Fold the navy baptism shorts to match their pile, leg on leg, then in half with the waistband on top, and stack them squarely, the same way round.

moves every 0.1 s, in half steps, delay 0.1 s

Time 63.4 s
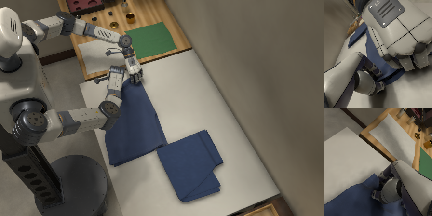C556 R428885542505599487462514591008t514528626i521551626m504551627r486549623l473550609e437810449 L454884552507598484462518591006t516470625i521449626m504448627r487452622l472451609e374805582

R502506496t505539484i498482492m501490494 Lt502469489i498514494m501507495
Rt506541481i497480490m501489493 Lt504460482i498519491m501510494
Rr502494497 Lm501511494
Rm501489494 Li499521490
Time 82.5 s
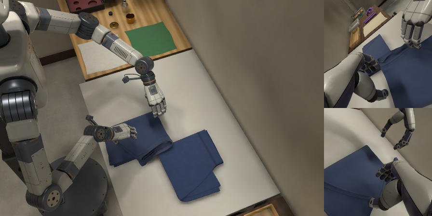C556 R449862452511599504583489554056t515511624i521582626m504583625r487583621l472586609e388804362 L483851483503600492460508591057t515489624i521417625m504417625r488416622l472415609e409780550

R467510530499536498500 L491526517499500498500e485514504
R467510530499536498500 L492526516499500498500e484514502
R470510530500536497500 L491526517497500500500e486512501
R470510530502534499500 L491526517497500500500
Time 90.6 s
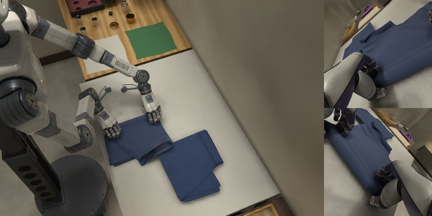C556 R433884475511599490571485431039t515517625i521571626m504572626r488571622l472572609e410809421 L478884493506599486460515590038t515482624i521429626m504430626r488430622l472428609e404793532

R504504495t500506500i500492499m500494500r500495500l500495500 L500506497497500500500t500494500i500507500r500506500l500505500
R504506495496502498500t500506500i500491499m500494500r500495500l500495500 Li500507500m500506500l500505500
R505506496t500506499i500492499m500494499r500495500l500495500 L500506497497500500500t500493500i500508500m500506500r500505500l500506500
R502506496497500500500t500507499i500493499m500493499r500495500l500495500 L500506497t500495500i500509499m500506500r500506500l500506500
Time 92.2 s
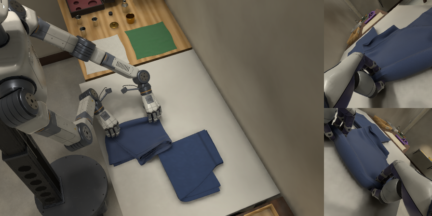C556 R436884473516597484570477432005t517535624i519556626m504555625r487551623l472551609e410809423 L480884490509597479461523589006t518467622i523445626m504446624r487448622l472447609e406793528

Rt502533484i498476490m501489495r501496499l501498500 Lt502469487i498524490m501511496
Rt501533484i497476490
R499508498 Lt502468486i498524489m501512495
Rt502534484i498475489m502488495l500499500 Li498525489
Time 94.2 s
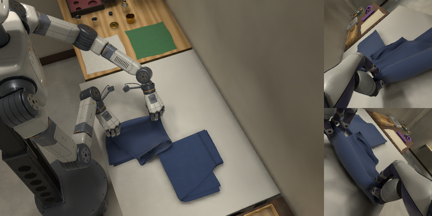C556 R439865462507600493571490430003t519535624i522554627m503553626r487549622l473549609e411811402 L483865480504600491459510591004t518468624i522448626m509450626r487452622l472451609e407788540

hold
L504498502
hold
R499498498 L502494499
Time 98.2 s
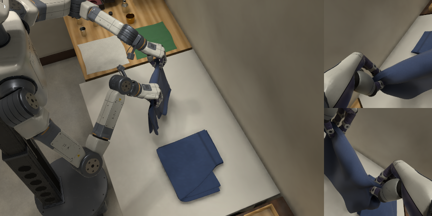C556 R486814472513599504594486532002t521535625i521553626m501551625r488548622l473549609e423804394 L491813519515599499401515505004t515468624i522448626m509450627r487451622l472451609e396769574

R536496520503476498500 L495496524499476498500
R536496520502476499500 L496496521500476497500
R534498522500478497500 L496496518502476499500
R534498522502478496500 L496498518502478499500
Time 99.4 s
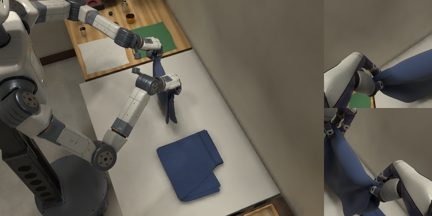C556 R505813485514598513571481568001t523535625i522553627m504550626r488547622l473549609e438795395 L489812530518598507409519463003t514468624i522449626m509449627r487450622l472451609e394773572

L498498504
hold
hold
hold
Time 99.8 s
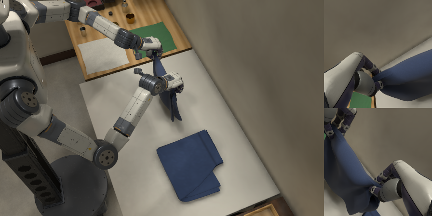C556 R506812486514598514568480570001t523535625i522553627m504550626r488547622l473549609e439793396 L489812530519598508411520460003t514468624i522449626m509449627r487450622l472451609e394774572

hold
L498498501
hold
R499500498 L498500501
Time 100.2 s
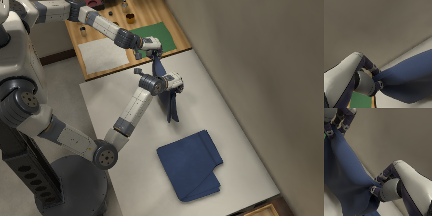C556 R506812486514598515568480570001t523535625i522553627m504550626r488547622l473549609e439793396 L489812530519598508411520460003t514468624i522449626m509449627r487450622l472451609e394774572

hold
hold
hold
hold
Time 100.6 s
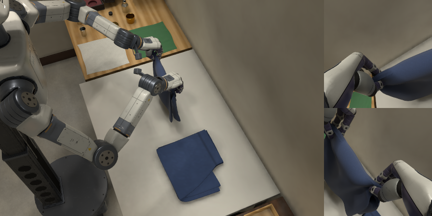C556 R506813486514598515568480570001t523535625i522553627m504550626r488547622l473549609e439793396 L489812531519598508411520460003t514468624i522449626m509449627r487450622l472451609e394774572

hold
hold
hold
hold
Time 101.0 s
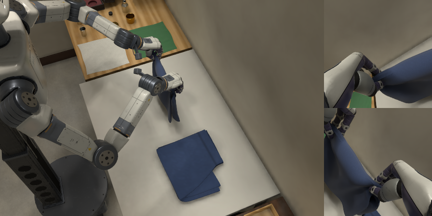C556 R506813486514598515568480570001t523536625i522553627m504550626r488547622l473549609e439793396 L489812531519598508411520460003t514468624i522449626m509449627r487450622l472451609e394774572

hold
hold
hold
hold
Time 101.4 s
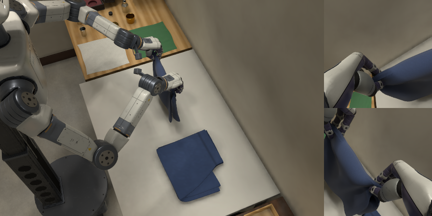C556 R506813486514598515568480570001t523536625i522553627m504550626r488547622l473549609e439793396 L489812531519598508411520460003t514468624i522449626m509449627r487450622l472451609e394774572

hold
hold
hold
hold
hold
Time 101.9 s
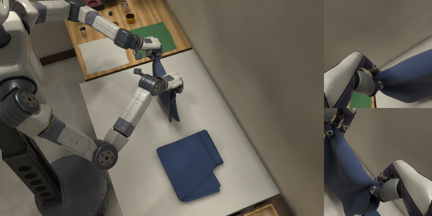C556 R506813486514598515568480570001t523536625i522553627m504550626r488547622l473549609e439793396 L489812531519598508411520460003t514468624i522449626m509449627r487450622l472451609e394774572

hold
hold
hold
hold
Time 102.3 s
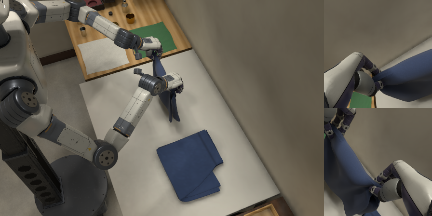C556 R506813486514598515568480570001t523536625i522553627m504550626r488547622l473549609e439793396 L489812531519598508411520460003t514468624i522449626m509449627r487450622l472451609e394774572

hold
hold
hold
hold
B500499500
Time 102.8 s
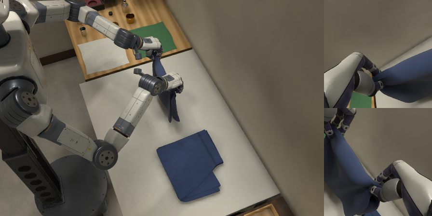C556 R506813486514598515568480570001t523536625i522553627m504550626r488547622l473549609e439793396 L489812531519598508411520460003t514468624i522449626m509449627r487450622l472451609e394774572

B500494500
B501484500
B503472500
B503462500
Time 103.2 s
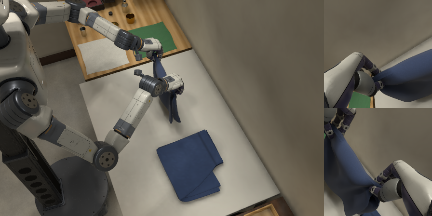C556 R507812483514598514568480570001t523536625i522553627m504550626r488547622l473549609e440793393 L490812528519598507411520460003t514468624i522449626m509449627r487450622l472451609e395774569

B503454500
B505447500
B505440500
B505437500
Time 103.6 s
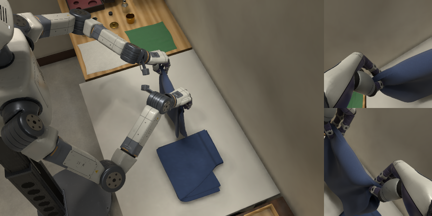C556 R516813462514598514568480570001t523536625i522553627m504550626r488547622l473549609e448793375 L498812506519598508411520460003t514468624i522449626m509449627r487450622l472451609e402774551

B506435500
B505433500
B505434500
B505438500
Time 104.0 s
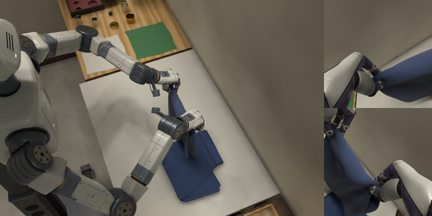C556 R526813435514598515568480570001t523536625i522553627m504550626r488547622l473549609e458793348 L509813480519598508411520460003t514468624i522449626m509449627r487450622l472451609e413774524

B505443501
B504450501
B503459500
B503467500
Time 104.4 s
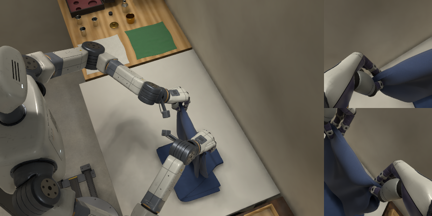C556 R535813412514598515568480570001t523536625i522553627m504550626r488547622l473549609e467793325 L518812457518598508411520460003t514468624i522449626m509449627r487450622l472451609e422774501

B502478500
B501488500
hold
hold
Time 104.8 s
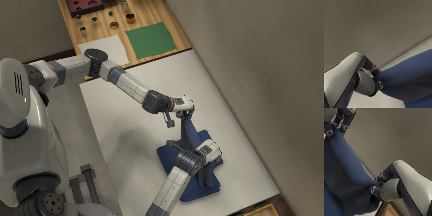C556 R538813404514598515568480570001t523536625i522553627m504550626r488547622l473549609e471793315 L521812449518598508411520460003t514468624i522449626m509449627r487450622l472451609e426774490

hold
hold
R502500496
hold
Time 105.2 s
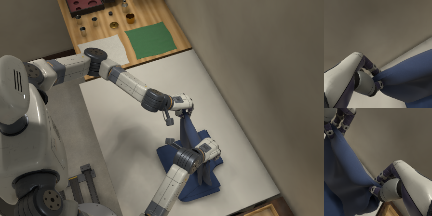C556 R538813406514598514568480570001t523536625i522553627m504550626r488547622l473549609e471793315 L521812450519598508411520460003t514468624i522449626m509449627r487450622l472451609e426774491

hold
hold
hold
hold
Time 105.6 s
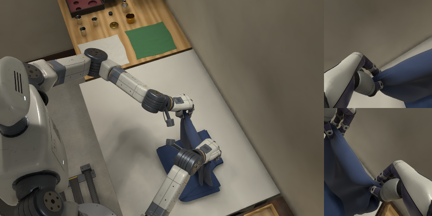C556 R538813405514598515568480570001t523536625i522553627m504550626r488547622l473549609e471793315 L521812450519598508411520460003t514468624i522449626m509449627r487450622l472451609e426774491

hold
hold
hold
hold
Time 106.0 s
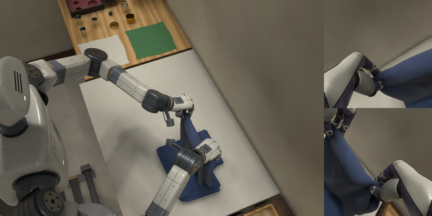C556 R538813405514598515568480570001t523536625i522553627m504550626r488547622l473549609e471793315 L521812449519598508411520460003t514468624i522449626m509449627r487450622l472451609e426774491

hold
hold
hold
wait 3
R512498506 L508500504
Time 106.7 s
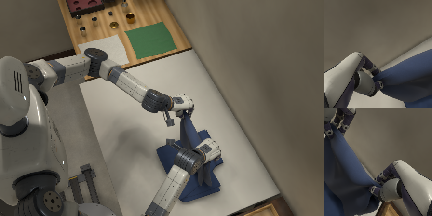C556 R538813405514598515568480570001t523536625i522553627m504550626r488547622l473549609e471793315 L521812450519598508411520460003t514468624i522449626m509449627r487450622l472451609e426774491

R524498512500500497500 L519500508502500499500
R533498517 L531500514
R536500518502500496500 L538500516502500496500
R540500520503500498500 L542500518502498496500
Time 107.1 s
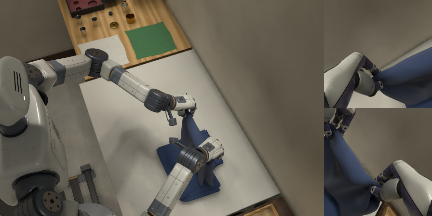C556 R542813407515598515568479570001t523536624i522553627m504550626r488547622l473549609e473792318 L524813451519598508411521460003t514468624i522449626m509449627r487450622l472451609e427774490

R543498520505500496500 L543498520502500493500
R546498520505500496500 L544496522502500493500t506463483
R546498520504500495500 L544498522502500493500
R547500522504500495500 L547500522502500493500e521490489
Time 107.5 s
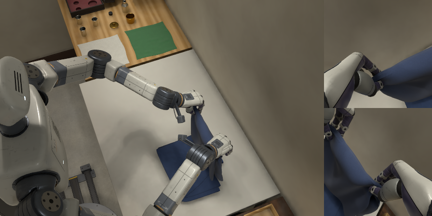C556 R551813412517597517568476570001t523536624i522554627m504550626r488547622l473549609e477789323 L533813455522597510412524460003t514468624i522449626m509449627r487450622l472451609e431773487

R547500522505500494500 L545502523504500495500
R546504520505500494500 L546504520502500493500
R543508520505500494500 L543508520502500493500
R539510518506500495500 L539510518502500493500
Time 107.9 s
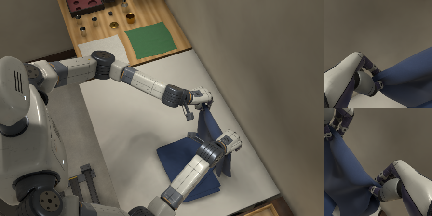C556 R561813416520596520567472569001t523536624i522554627m504550626r488547622l473549609e480785330 L543813460526596512413528461003t514468624i522449626m509449627r487450622l472451609e435772485

R535512516505500496500 L536512518504500492500
R533512513504500495500 L529512515
R524514512504500495500 L521512511502500493500
R511516504 L509514506
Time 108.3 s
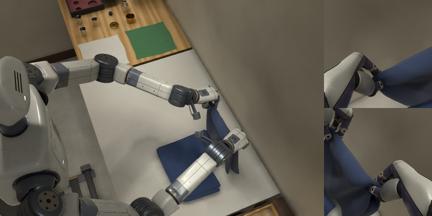C556 R568816420523595523566468568001t523536624i522554627m504550626r488547622l473549609e482781336 L551816464530595513414532461003t514468624i522449626m509449627r487450622l472451609e438772481

R496518498 L496518498
R488520494 L489520496
R485524494 L485524494
R485526494 L485526494
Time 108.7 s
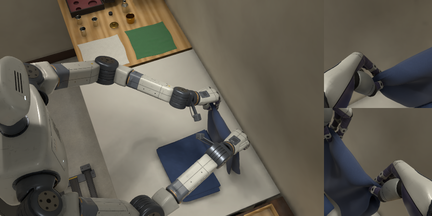C556 R569820420524594524565466568001t523536624i522554627m504550626r488547622l473549609e481782337 L551819464532594514414534461003t514468624i522449626m509449627r487450622l472451609e438774480

R485528494 L485528494e493508500
R483530491 L482530493
R481530492 L481530492
R477530490 L477530490
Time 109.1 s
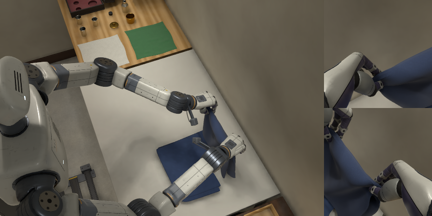C556 R566825419524594524565466568001t523536624i522554627m504550626r488547622l473549609e479786335 L548825463532594514415535461003t514468624i522449626m509449627r487450622l472451609e436776480

R476530488 L474530489
R473532488 L472530489
R470530487 L470530487
R469530486 L469530486
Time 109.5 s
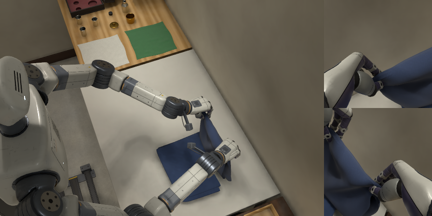C556 R561832417524594524565466568001t523536624i522554627m504550626r488547622l473549609e475790332 L543832461532594514414535461003t514468624i522449626m509449627r487450622l472451609e432780479

R468530484 L466532485
R466530485502500499500 L466530485
R463530485 L465532484
R462534484 L465532484e480514503
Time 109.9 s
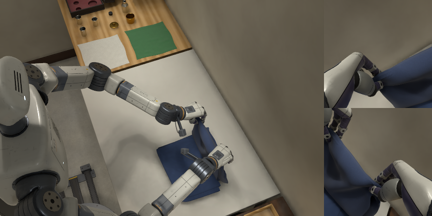C556 R555838414524594525565465567001t523536624i522554627m504550626r488547622l473549609e470795328 L537838458532594514415535461003t514468624i522449626m509449627r487450622l472451609e428784480

R465532484 L463532485e480514503
R465534484 L463532485502500499500e478516501
R463534485502500499500 L463536485
R463536485 L463536485500500497500
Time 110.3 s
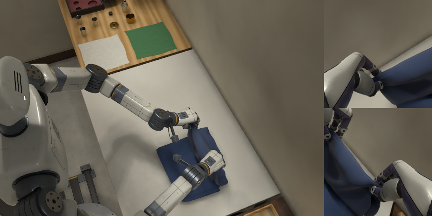C556 R548845411525594525565465567001t523536624i522554627m504550626r488547622l473549609e463800323 L530844455532594514415535462003t514468624i522449626m509449627r487450622l472451609e423787480

R466534485 L465534484
R468534484502500499500 L465534484
R466536485 L466536485502500499500
R466536485502500499500 L466536485502500496500
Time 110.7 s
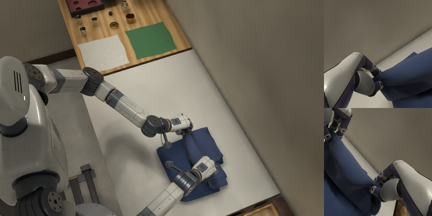C556 R540852408525593526565464567001t523536624i522554627m504550626r488547622l473549609e457804320 L523852452533593515415536462003t514468624i522449626m509449627r487450622l472451609e418792479

R466534485503500498500 L466534485
R468534484 L467534487500500497500e482514493
R466534485 L469534486e485512494
R467532487502500499500 L469534486502500499500e484514492
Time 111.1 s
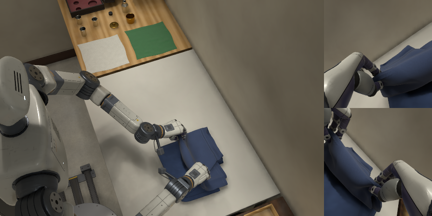C556 R534859405527592527564462566001t523536624i522554627m504550626r488547622l473549609e450807317 L516859449535592515416538462003t514468624i522449626m509449627r487450622l472451609e414795477

R470532487502500496500 L470532487500500497500e483516491
R472532489 L469530489502500496500e483514491
R472530489502500499500 L470530487
R473528488502500499500 L472528489
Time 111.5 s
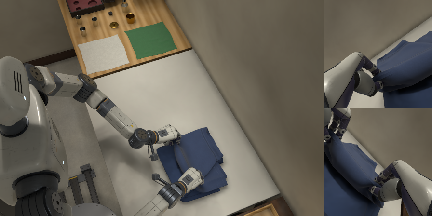C556 R528865402528592528564460566001t523536624i522554627m504550626r488547622l473549609e445810315 L510865446537592516416540462003t514468624i522449626m509449627r487450622l472451609e410798476

R473526488503500498500 L474526489500500497500
R473524488 L474524489
R474520489502500499500 L473520488500500497500
R474514489502500499500 L474516489
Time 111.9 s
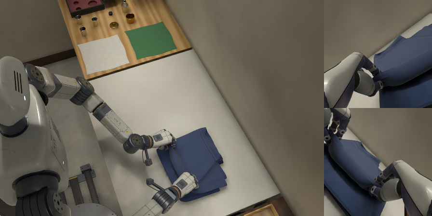C556 R522871400529591530563458565001t523536624i522554627m504550626r488547622l473549609e440811313 L504871444538591517417541463003t514468624i522449626m509449627r487450622l472451609e407800474

R474514489502500499500 L474514489502500499500
R477512490 L477512490
R480510490502500499500 L479510489500500497500
R487506493 L485508494
